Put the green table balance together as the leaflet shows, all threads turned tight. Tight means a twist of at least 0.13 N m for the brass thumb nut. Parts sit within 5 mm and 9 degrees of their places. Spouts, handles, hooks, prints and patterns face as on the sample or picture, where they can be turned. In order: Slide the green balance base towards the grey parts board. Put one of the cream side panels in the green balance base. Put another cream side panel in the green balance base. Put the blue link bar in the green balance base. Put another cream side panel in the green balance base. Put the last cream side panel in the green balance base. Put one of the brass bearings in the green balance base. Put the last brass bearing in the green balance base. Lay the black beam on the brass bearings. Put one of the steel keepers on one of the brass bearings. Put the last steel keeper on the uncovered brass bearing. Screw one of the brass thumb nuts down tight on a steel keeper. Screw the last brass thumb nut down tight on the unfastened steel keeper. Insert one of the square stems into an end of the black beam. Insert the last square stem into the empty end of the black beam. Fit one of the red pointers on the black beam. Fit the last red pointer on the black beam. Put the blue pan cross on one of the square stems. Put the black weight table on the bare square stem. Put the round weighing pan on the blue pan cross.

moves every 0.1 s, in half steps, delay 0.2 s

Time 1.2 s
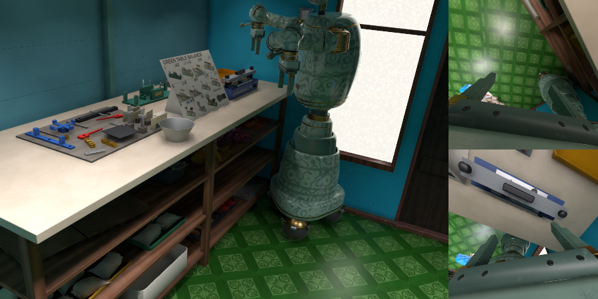C523 R553585824500600499485501599110e560541896 L569594643501600500486500599110e565554713

hold
B501501501
L500498500 B504505505
B509511509
B513517514
R501498496 B517521518
B520525521
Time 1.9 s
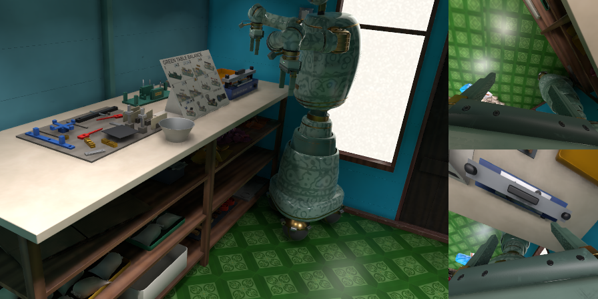C523 R550585820500600499484501599110e557541892 L570594639501600500484500599110e565554710

L502500500 B522528524
B523529525
B524530526
B523530525
B522529524
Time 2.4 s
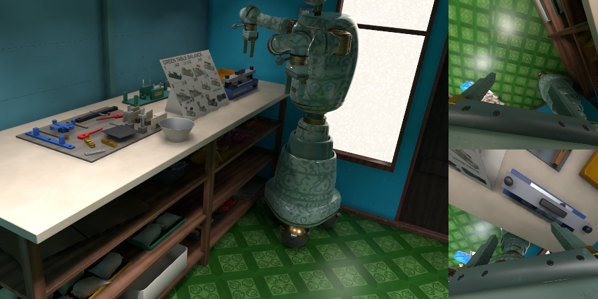C523 R541585798500600499477501597110e542541870 L574594619501600500477500597110e563554689

B520525522
B518522519
B514517515
B510512510
B505506506
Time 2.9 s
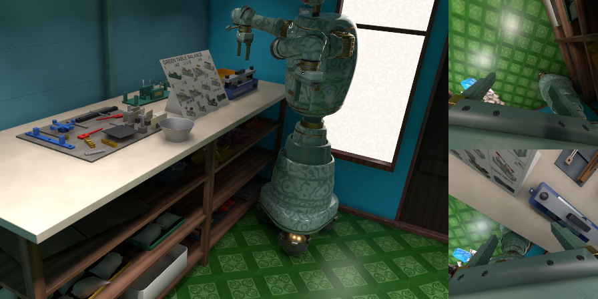C523 R533585773500600499469500595110e527541845 L580595597501600500469500595110e564554666

B502503503
R501500503 B503503503
B507505505
B512508509
B515512513
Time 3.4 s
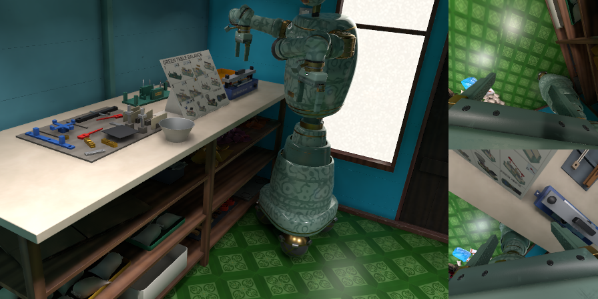C523 R531585766500600499466501594110e523541838 L583594592500600500466500594110e564554660

B518514516
B520516518
B523517519
B524519521
B525520521
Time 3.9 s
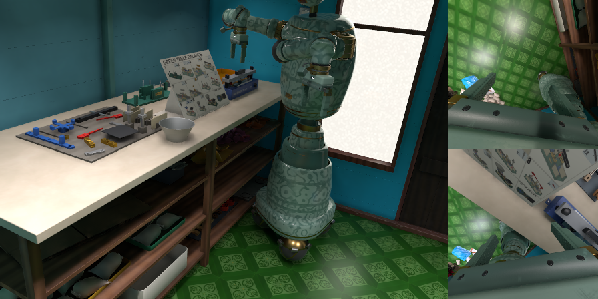C523 R524585751500600499461501592110e514541824 L585594580501600500461500592110e564554649

B525520521
B525520521
B523519521
B522517519
B520515517
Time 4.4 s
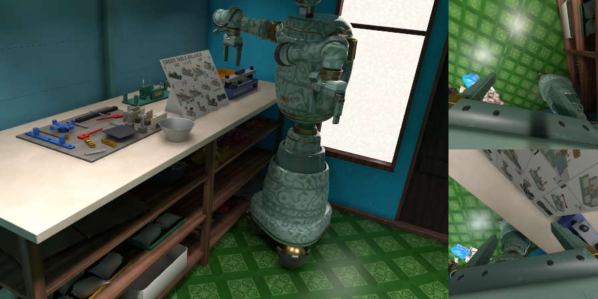C523 R516585728500600499454501589110e501541800 L590594562501600500454500589110e564554629

B517513514
B513510512
B509507508
B506505505
hold
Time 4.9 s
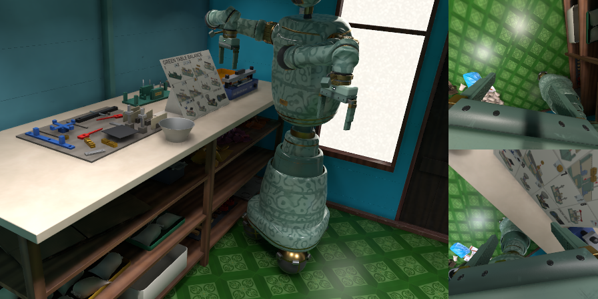C523 R512585712500600500449500586110e492541782 L595595550501600501449500586110e565554615

B503501502
B506502505
B509505507
B512507509
B516508512
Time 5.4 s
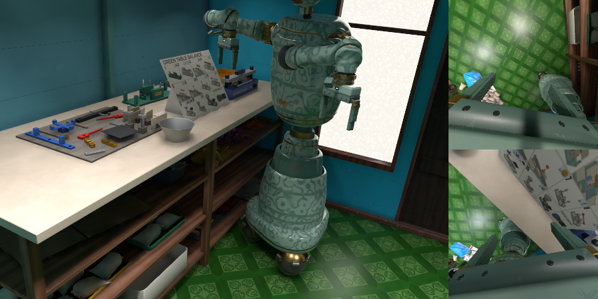C523 R511585710500600499448501586110e490541778 L596594549500600500449500586110e565554612

B519509515
B521510516
B523511517
B524512518
B525513519
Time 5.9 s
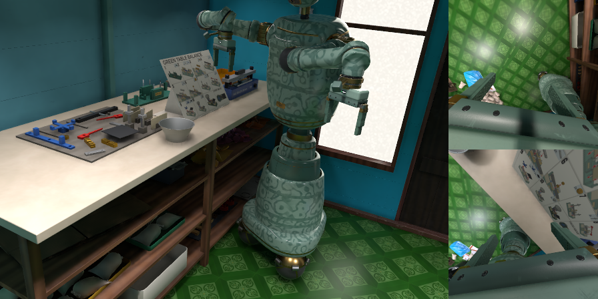C523 R506585697500600499445501583110e482541764 L599594540501600500445500583110e565554602

B526513519
B526513519
B524512519
B523512518
B521511517
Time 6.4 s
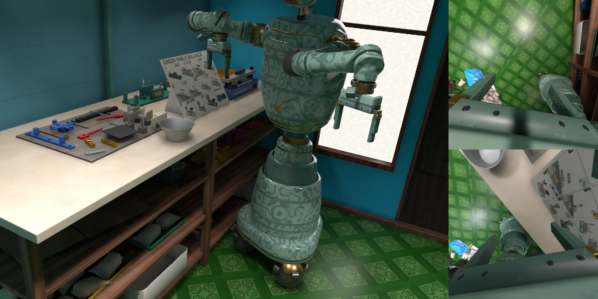C523 R500585675500600499439501579110e472541742 L604594525500600501439500579110e565554586

B520510515
B517508513
B514507510
B510505508
B507503505
